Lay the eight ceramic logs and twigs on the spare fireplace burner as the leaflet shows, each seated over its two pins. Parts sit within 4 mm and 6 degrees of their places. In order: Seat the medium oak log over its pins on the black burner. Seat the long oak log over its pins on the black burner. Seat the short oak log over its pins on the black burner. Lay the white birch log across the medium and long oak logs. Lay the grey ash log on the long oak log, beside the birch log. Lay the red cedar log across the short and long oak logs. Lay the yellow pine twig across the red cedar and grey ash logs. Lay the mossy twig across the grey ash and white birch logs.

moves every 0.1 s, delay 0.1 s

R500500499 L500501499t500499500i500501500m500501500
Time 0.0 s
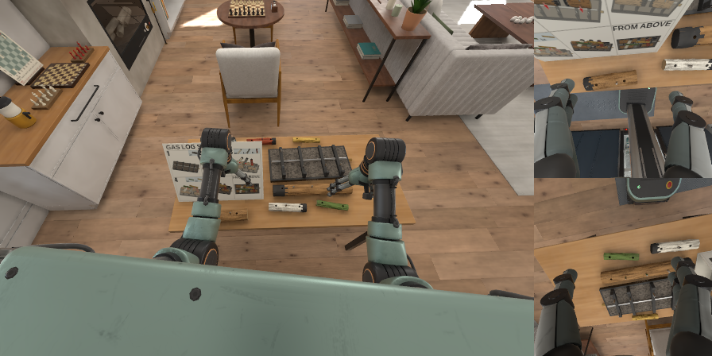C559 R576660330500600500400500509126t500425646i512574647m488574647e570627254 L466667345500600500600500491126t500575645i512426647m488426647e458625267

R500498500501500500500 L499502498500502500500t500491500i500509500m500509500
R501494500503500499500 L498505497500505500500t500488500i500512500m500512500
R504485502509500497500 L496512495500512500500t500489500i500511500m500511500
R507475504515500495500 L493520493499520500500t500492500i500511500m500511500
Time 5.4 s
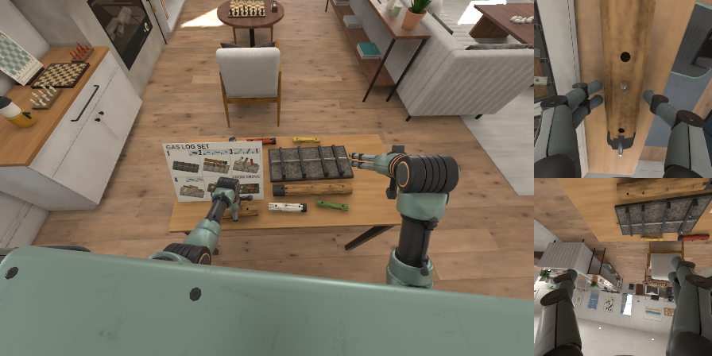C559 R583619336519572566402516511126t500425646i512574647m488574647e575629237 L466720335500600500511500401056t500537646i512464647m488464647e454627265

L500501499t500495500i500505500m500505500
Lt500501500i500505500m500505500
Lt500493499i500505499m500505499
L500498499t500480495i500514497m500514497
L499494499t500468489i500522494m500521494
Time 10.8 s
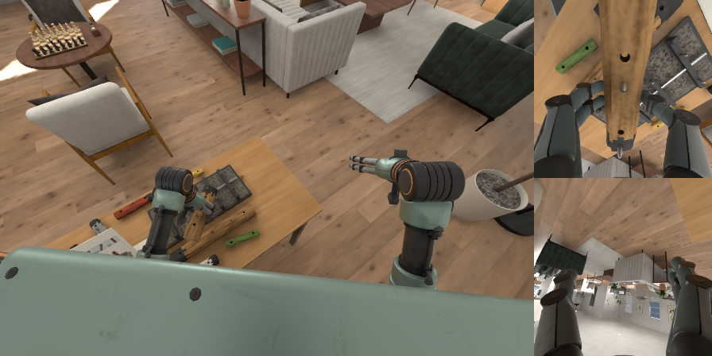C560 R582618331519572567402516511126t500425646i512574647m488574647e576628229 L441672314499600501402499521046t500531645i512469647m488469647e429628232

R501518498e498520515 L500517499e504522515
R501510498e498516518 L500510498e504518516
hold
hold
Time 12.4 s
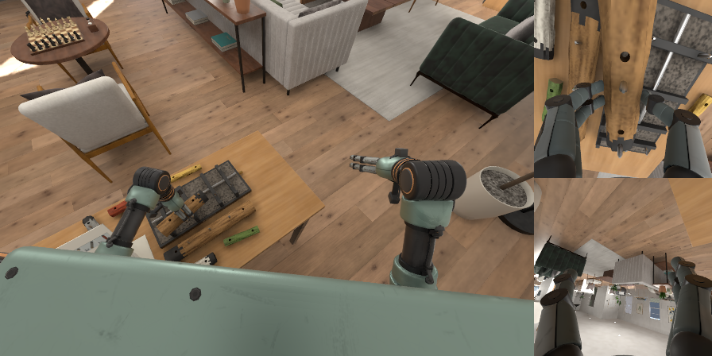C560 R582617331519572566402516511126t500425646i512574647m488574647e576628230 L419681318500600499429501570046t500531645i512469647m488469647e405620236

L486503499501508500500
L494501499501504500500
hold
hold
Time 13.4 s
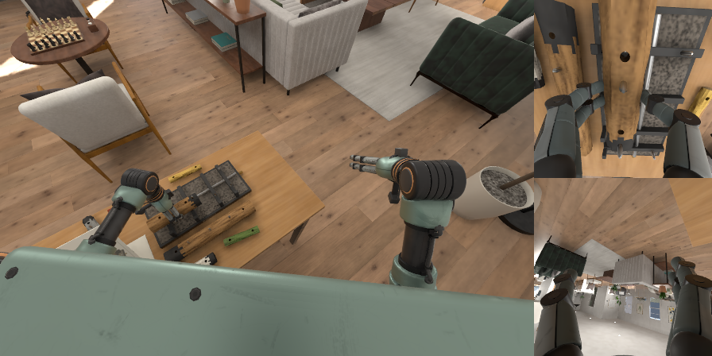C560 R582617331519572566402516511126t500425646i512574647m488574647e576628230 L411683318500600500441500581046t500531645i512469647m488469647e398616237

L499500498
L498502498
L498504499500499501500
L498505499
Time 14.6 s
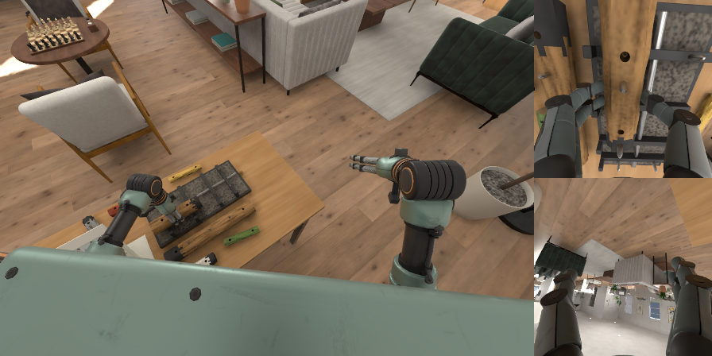C560 R582617331519572566402516511126t500425646i512574647m488574647e576628230 L410691319500600500441500581046t500531645i512469647m488469647e402619237

L499504499
hold
L500500498
hold
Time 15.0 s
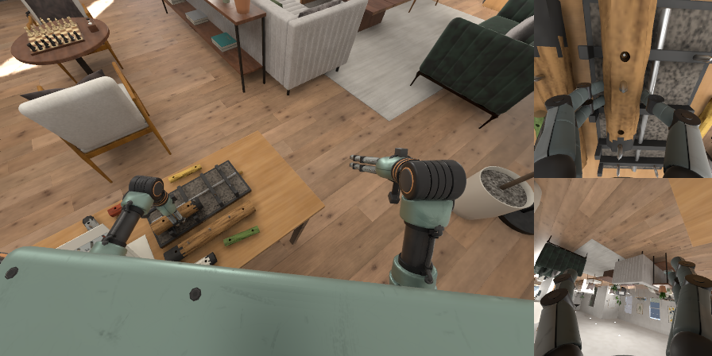C560 R582617331519572566402516511126t500425646i512574647m488574647e576628230 L410693319500600500441500581046t500531645i512469647m488469647e403619237

hold
Lt500484496i500514497m500514497
L500499498t500499500i500501500m500501500
L500496498t500501500i500499500m500499500
L499490498t500502500i500497500m500497500
L499479498t500503500i500496500m500496500
L502470497t500507500i500492500m500492500
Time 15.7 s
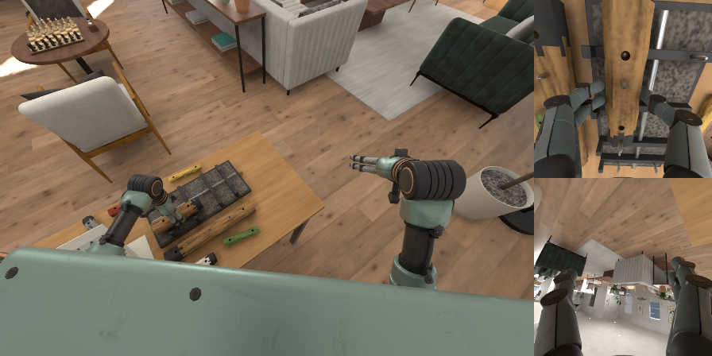C560 R582617331519572566402516511126t500425646i512574647m488574647e576628230 L410690319500600500441500581051t500534645i512466647m488466647e402619237

L514470494500502500500t500515500i500485500m500485500
L527474490499505500500
L542484485500505500500
L550495481t500504500
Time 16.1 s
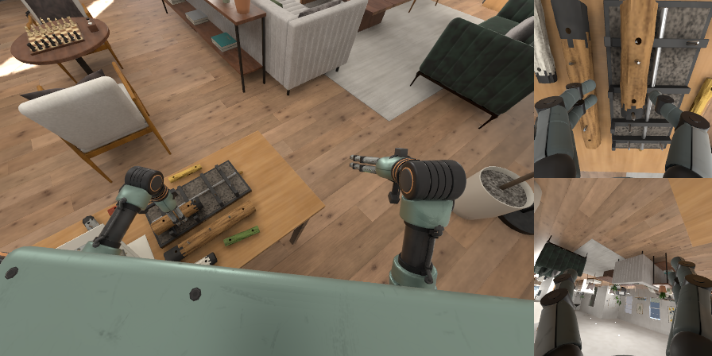C560 R582617331519572566402516511126t500425646i512574647m488574647e576628230 L419678316500600499445500583077t500547645i512453647m488453647e401618236

L550506479
L544515480500498500500
L533519484500497500500
L523518488500497499500
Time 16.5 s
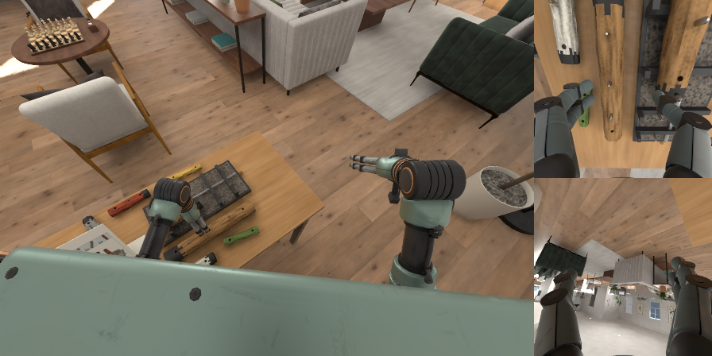C560 R582618331519572566402516511126t500425646i512574647m488574647e575628230 L439681308500600500444500583081t500550646i512451647m488451647e424627227

L513512492
L506507495
hold
L499502498
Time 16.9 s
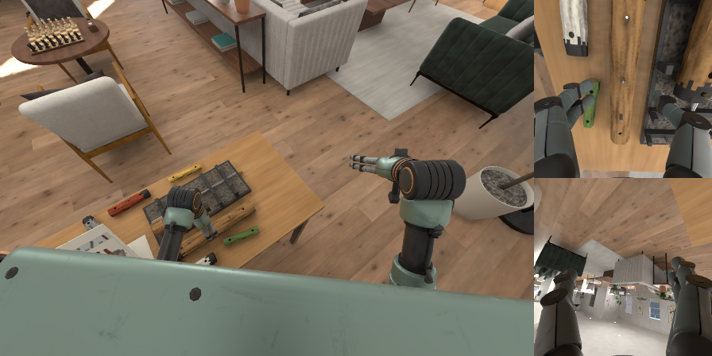C560 R582618331519572566402516511126t500425646i512574647m488574647e576628230 L445685306500600500442500582082t500550646i512451647m488451647e435628223

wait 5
L499501499
hold
hold
hold
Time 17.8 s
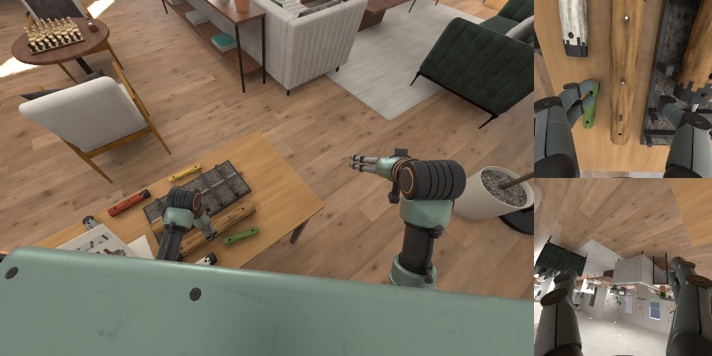C560 R582618331519572566402516511126t500425646i512574647m488574647e576628230 L444686306500600500442500582082t500550646i512451647m488451647e434628223

L500508499t500494500i500504500m500504500
L500516499
L500523498500500501500i500504500m500504500
L500526498i500505500m500505500
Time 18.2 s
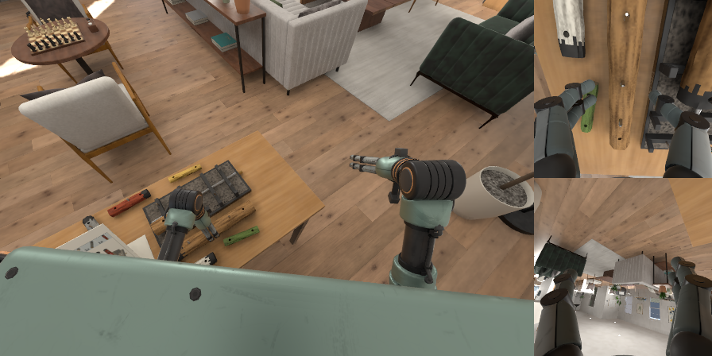C560 R582618331519572566402516511126t500425646i512574647m488574647e576628230 L444690306500600500442500582074t500545646i512454647m488454647e435628223

L500526498501500500500i500505500m500505500
L500525498t500504500i500505500m500505500
L500520498i500505500m500505500
L500513499i500505500m500505500
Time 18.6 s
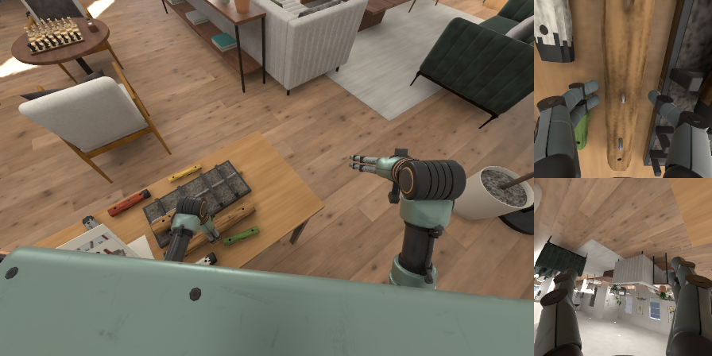C560 R582618331519572566402516511126t500425646i512574647m488574647e576628230 L445701305500600500442500582069t500546646i512459647m488459647e436628224

L499507499i500505500m500505500
Li500505500m500505500
Li500505500m500505500
Li500505500m500505500
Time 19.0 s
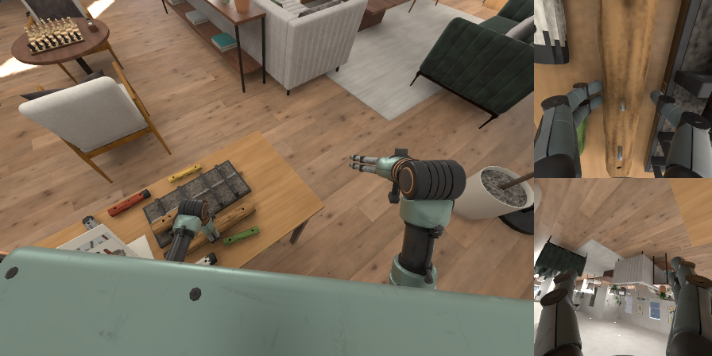C560 R582617331519572566402516511126t500425646i512574647m488574647e576628230 L445703305500600500442500582066t500548646i512465647m488465647e437628225

Lt500498500i500501500m500501500
Lt500489500i500507499m500507499
Lt500478497i500515496m500515496
Lt500468493i500524493m500524493
Lt500474493
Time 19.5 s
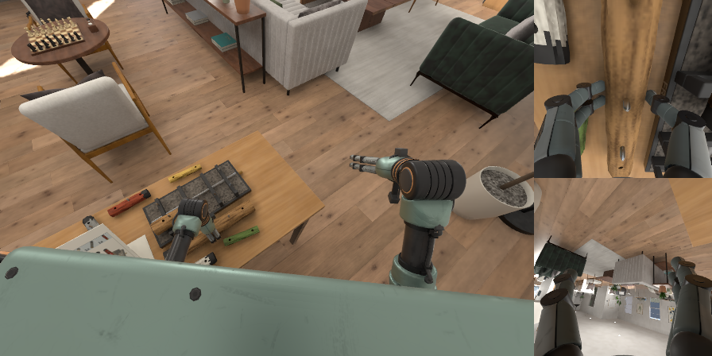C560 R582618331519572566402516511126t500425646i512574647m488574647e576628230 L445703305500600500442500582051t500538645i512470646m488470646e437628224

Lt500469491i500527493m500527493
L500500499
hold
Li500526492m500526492
hold
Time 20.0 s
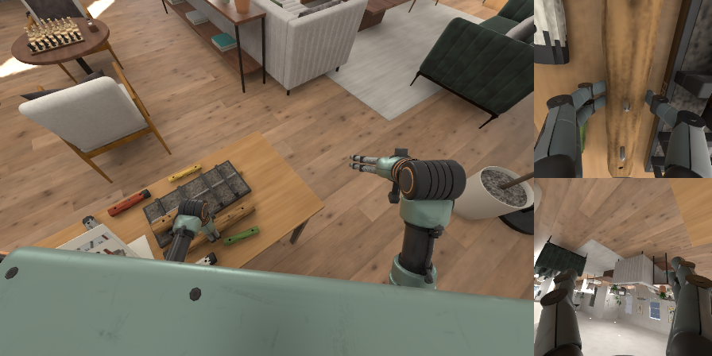C560 R582617331519572566402516511126t500425646i512574647m488574647e576628230 L445704305500600500442500582050t500537645i512471647m488471647e437628224

L500500499
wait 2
L500496499
L500490499
L500477500500498500500
L499467502500494500500
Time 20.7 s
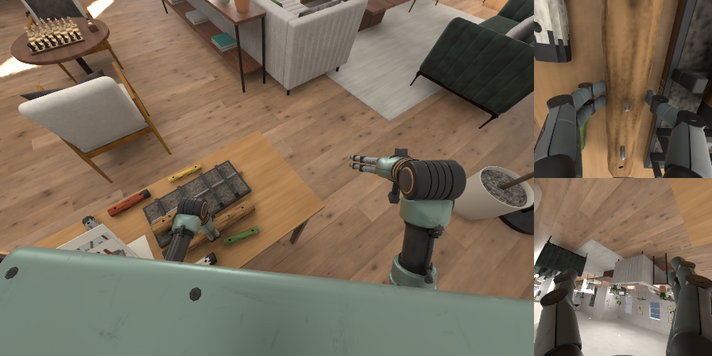C560 R582618331519572566402516511126t500425646i512574647m488574647e576628230 L445700305500600500442500582050t500537645i512471647m488471647e437628224

L497457509501484500500
L496453515502474500500
L495461520502467499500
L493471524502462499500
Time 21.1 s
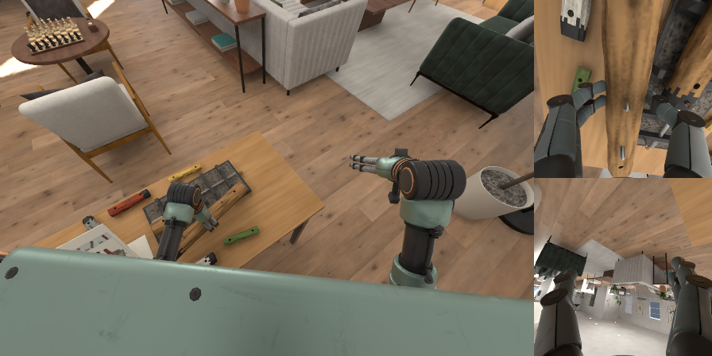C560 R582617331519572567402516511126t500425646i512574647m488574647e576628230 L444682311500600502421499561050t500537645i512471647m488471647e434628226

L492481524501460499500
L492487523501460499500
L491491523501460499500
L490494523501459499500
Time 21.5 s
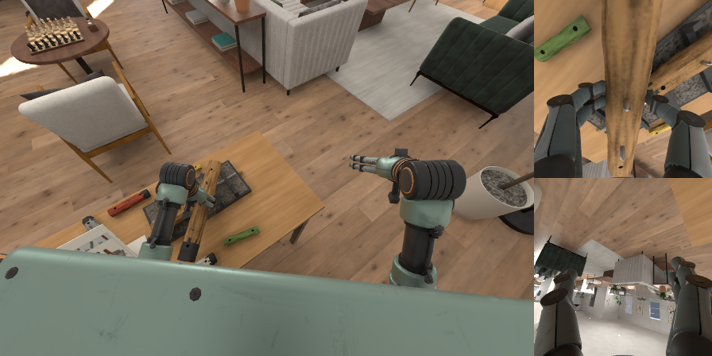C560 R582617331519572566402516511126t500425646i512574647m488574647e576628229 L440675322499600503400499505050t500537645i512471647m488471647e430629237

L489497523501459499500
L488498523501460499500
L487500523500460499500
L485502522500459499500
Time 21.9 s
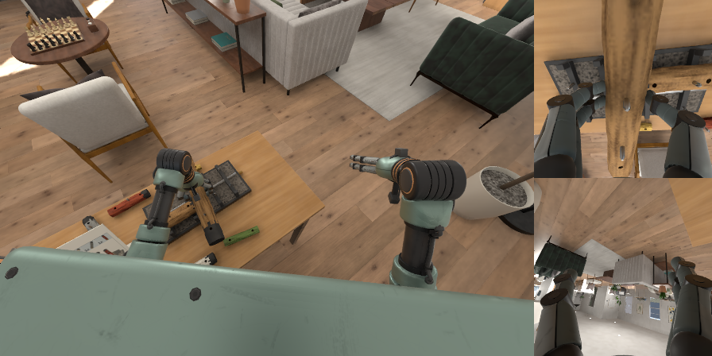C560 R582617331519572566402516511126t500425646i512574647m488574647e576628229 L435674333499600503416501446050t500537645i512471647m488471647e426627248

L485503520500460498500
L483503520500459499500
L483504519500460499500
L482505518500460499500
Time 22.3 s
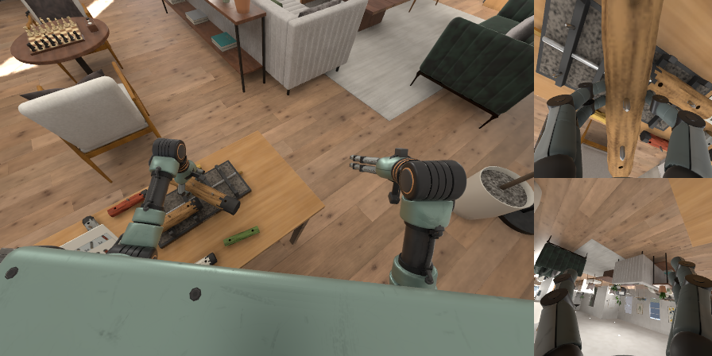C560 R582617331519572566402516511126t500425646i512574647m488574647e576628229 L428676343499600502463501407050t500537645i512471647m488471647e423625258

L481506517499459499500
L481507515499460499500
L481507513499462499500
L482507510499466500500
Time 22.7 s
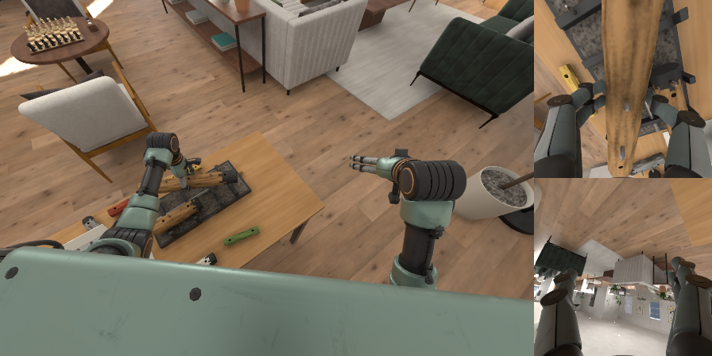C560 R582617331519572566402516511126t500425646i512574647m488574647e576628229 L420680351501600500523500403050t500537645i512471647m488471647e419621266

L485506506499472500500
L489504503499479500500
L494501500500488500500
L498499499500495500500
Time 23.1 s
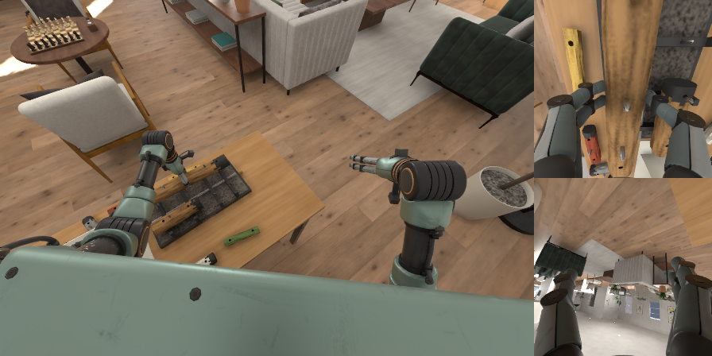C560 R582617331519572566402516511126t500425646i512574647m488574647e576628229 L414683354501600498557497418050t500537645i512471647m488471647e418617272

hold
hold
hold
hold
hold
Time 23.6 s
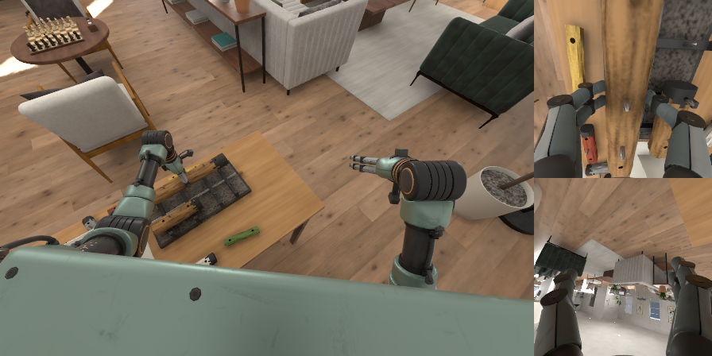C560 R582617331519572566402516511126t500425646i512574647m488574647e576628229 L414684355502600498559497419050t500537645i512471647m488471647e417617273

L500497496
hold
hold
hold
L500502498501499501500
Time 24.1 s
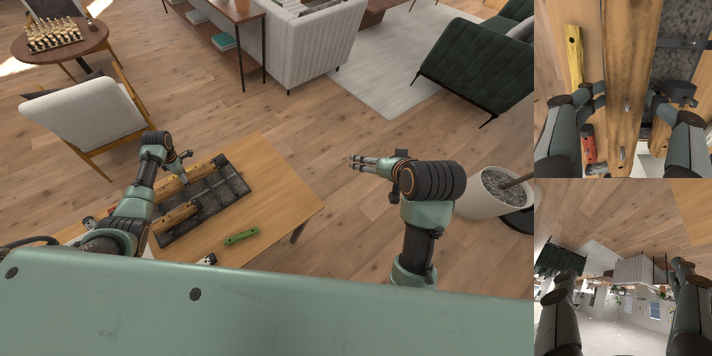C560 R582617331519572566402516511126t500425646i512574647m488574647e576628229 L414684354502600498559497419050t500537645i512471647m488471647e417617272

L501507499
L502509498
L501507498
L500507497
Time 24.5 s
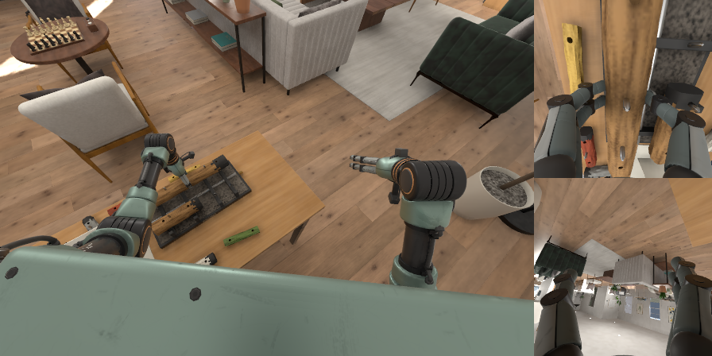C560 R582617331519572566402516511126t500425646i512574647m488574647e576628229 L414687354501600498560498420050t500537645i512471647m488471647e419617273

L500507497
L500508497
L500508498
L500505497
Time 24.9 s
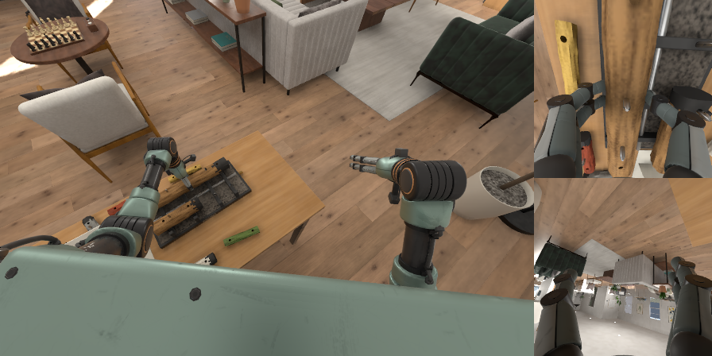C560 R582617331519572566402516511126t500425646i512574647m488574647e576628229 L414692354501600498560498420050t500537645i512471647m488471647e420618273

L501503497
hold
hold
hold
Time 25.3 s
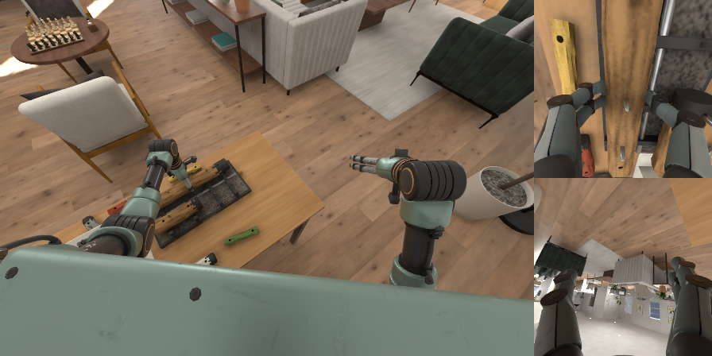C560 R582617331519572566402516511126t500425646i512574647m488574647e576628229 L414693354501600499560499420050t500537645i512471647m488471647e420618274

L500500498t500477495i500520494m500520494
L500498498t500492499i500507499m500507499
L500495497t500501500i500499500m500499500
L500490497t500502500i500498500m500498500
L500480498t500503500i500497500m500497500
L497473496t500503500i500496500m500496500
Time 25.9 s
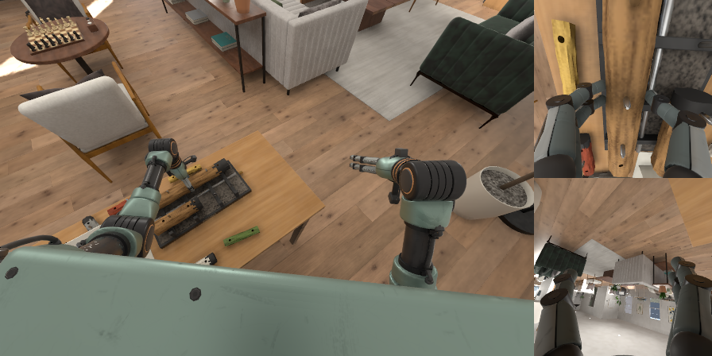C560 R582617331519572566402516511126t500425646i512574647m488574647e576628229 L414692354501600499559498420054t500540645i512469647m488469647e420618273

L485477490499501499500t500511500i500485500m500485500
L472484483499504498500t500509500i500486500m500486500
L459491475499506498500t500505500
L451497468498508497500
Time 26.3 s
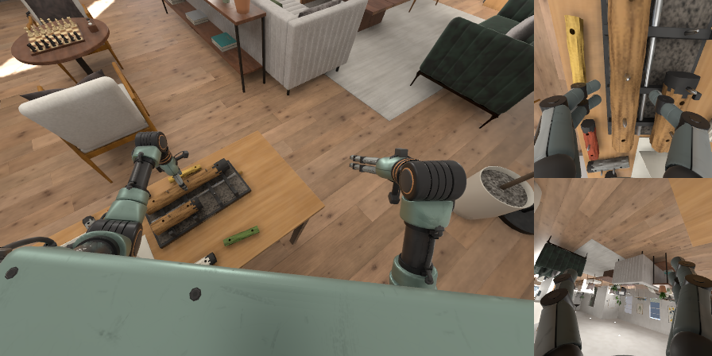C560 R582618331519572566402516511126t500425646i512574647m488574647e575628229 L408682351502600498557497418073t500548645i512458647m488458647e412617270

L449500464498509497500t500499500
L448501461499509497500
L450503460500508498500
L449504459501508499500
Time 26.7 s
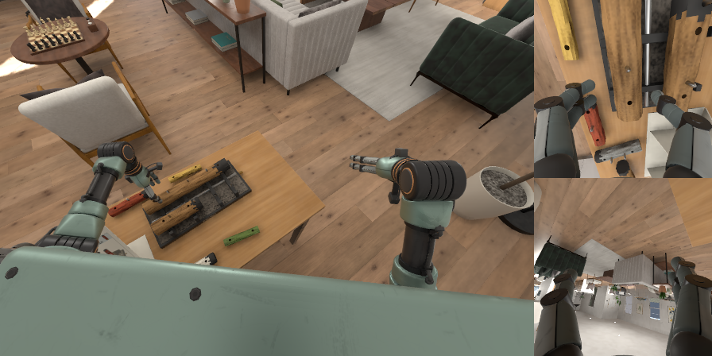C560 R582617331519572566402516511126t500425646i512574647m488574647e576628229 L387681337506600495545493411078t500549645i512454647m488454647e394610258

L449504460501508499500
L448504460502507501500
L451504463503505502500
L455504466503504503500
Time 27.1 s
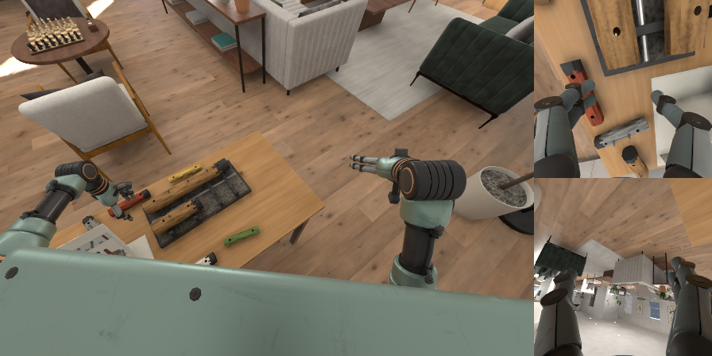C560 R582617331519572566402516511126t500425646i512574647m488574647e576628230 L364683320506600496534494406078t500548645i512454647m488454647e379598246

L464503472503502504500
L473502478502501504500
L485500486501501503500
L494499492
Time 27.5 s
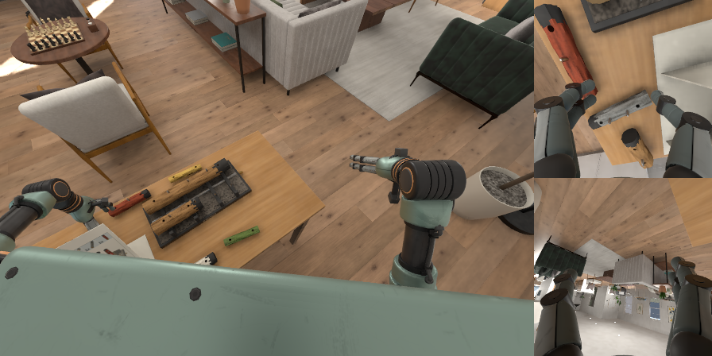C560 R582617331519572566402516511126t500425646i512574647m488574647e576628230 L347685309501600499530499405078t500548645i512454647m488454647e373589241

L499499496
hold
hold
hold
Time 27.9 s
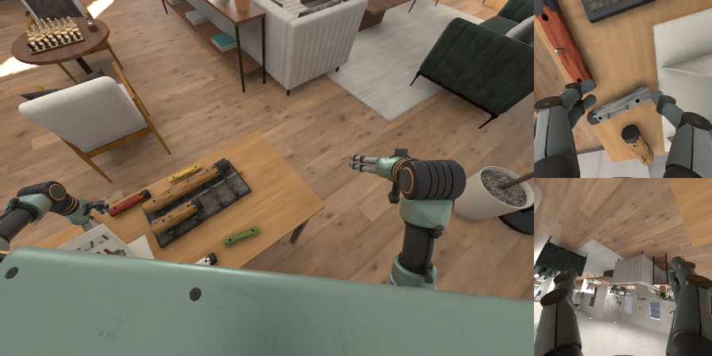C560 R582617331519572566402516511126t500425646i512574647m488574647e576628230 L345685308500600499530499405078t500548645i512454647m488454647e372588241

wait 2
L501499497
hold
L501499497
L501498497
hold
B500501501
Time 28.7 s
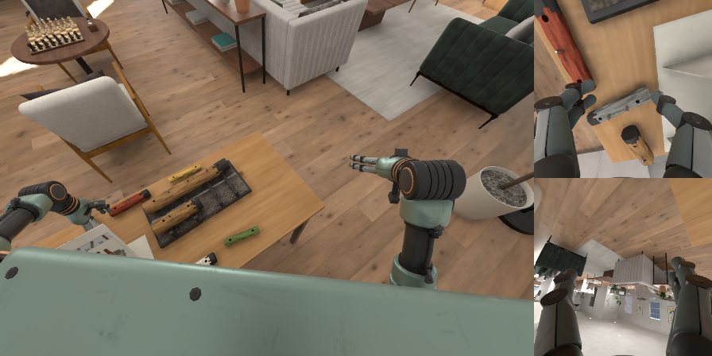C560 R582617331519572566402516511126t500425646i512574647m488574647e576628230 L346686308500600499530499405078t500548645i512454647m488454647e373589241

B505502508
B516504520
B528508534
B538512548
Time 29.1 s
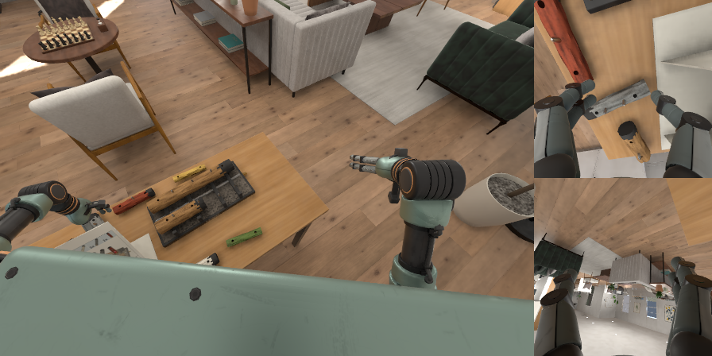C560 R582617332519572567402516511126t500425646i512574647m488574647e576628230 L345685310500600500530500405078t500548645i512454647m488454647e373589243

L499502502500500500500 B546515559
B552516566
L499501497 B554517570
B554518571
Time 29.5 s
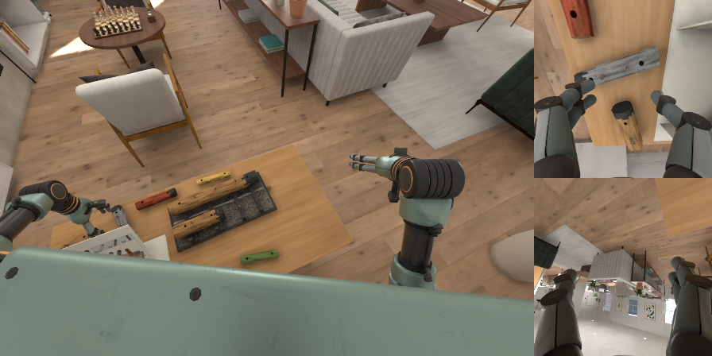C560 R582618332519572566402516511126t500425646i512574647m488574647e576628225 L345685309500600499530499405078t500548645i512454647m488454647e373589241

B552518569
B548517565
L500502506 B544515557
L503500505 B537511546
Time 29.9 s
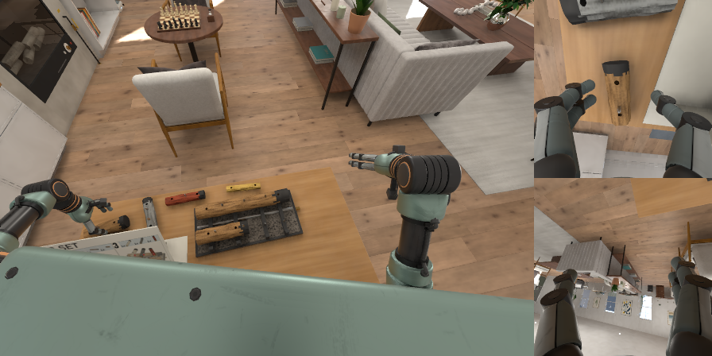C559 R583617336519572567402516511126t500425646i512574647m488574647e577628234 L346686313500600500530500405078t500548645i512454647m488454647e377591248

B528508535
B516504521
hold
hold
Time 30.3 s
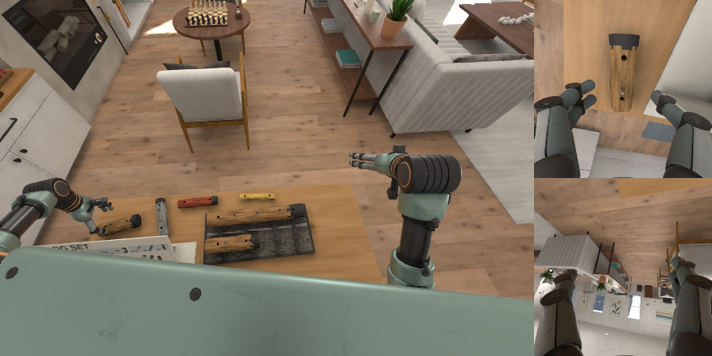C560 R583618335519573566402516511126t500425646i512574647m488574647e576628235 L346686312500600499530499405078t500548645i512454647m488454647e375591245

hold
hold
hold
hold
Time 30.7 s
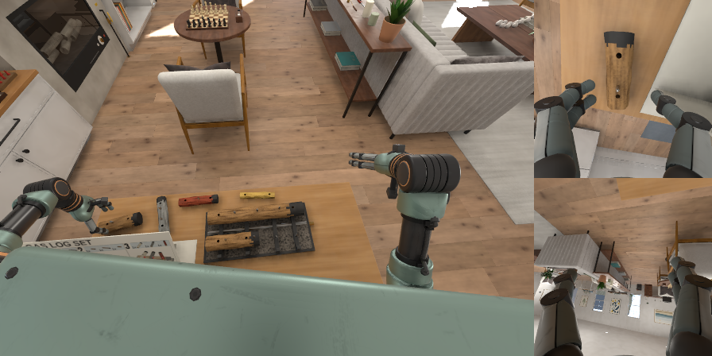C559 R583618337519572567402516511126t500425646i512574647m488574647e576628239 L346686314500600500530500405078t500548645i512454647m488454647e375592249

hold
hold
hold
hold
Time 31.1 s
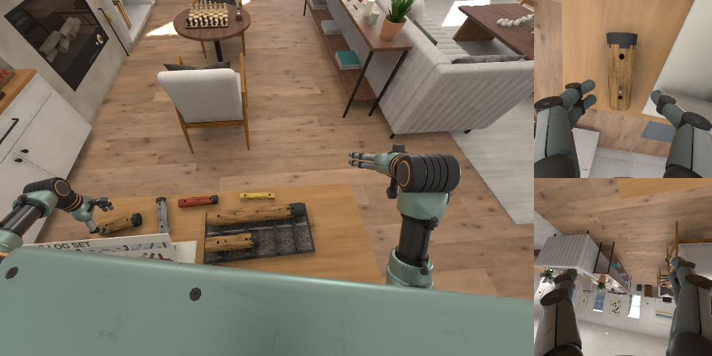C559 R583618336519572566402516511126t500425646i512574647m488574647e576628238 L346686313500600500530500405078t500548645i512454647m488454647e375592248

L502506501t500494500i500504499m500504499
L503514503
L503520504i500505500m500505500
L503524503501499500500t500495500i500505500m500505500
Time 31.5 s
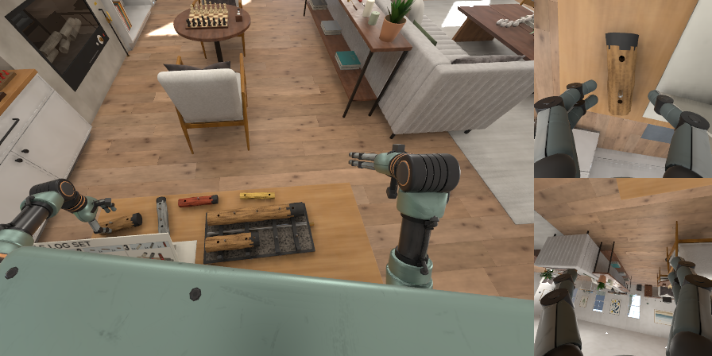C559 R583618337519572566402516511126t500425646i512574647m488574647e576628238 L347690314500600500530499405070t500544645i512457646m488457646e378595250

L503525501t500495500i500505500m500505500
L501523499t500495500i500505500m500505500
L501517499t500495500i500505500m500505500
L501512499t500495500i500505500m500505500
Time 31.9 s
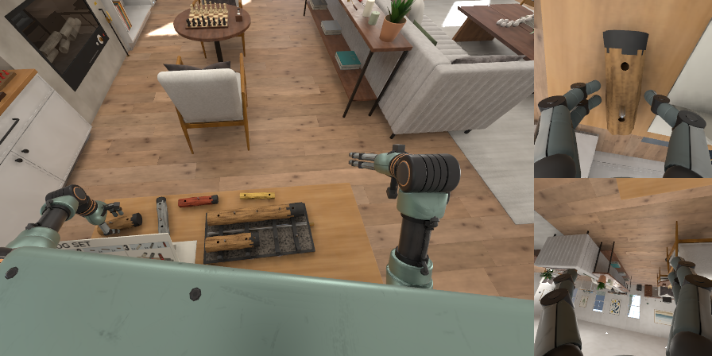C559 R583618336519572566402516511126t500425646i512574647m488574647e576628238 L347701315501600500531500405059t500538645i512462646m488462646e385603256

L501505499500500501500t500495500i500505500m500505500
Lt500495500i500505500m500505500
Lt500495500i500505500m500505500
Lt500499500i500501500m500501500
